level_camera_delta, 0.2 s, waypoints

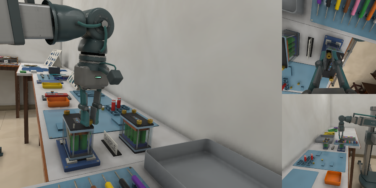R -115 167 472, -1 100 0, -68 0 -73, 14. Base. Camera 1086, 2 19 98, 100 -9 0

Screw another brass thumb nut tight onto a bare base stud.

R500504500500500500486 B500500500
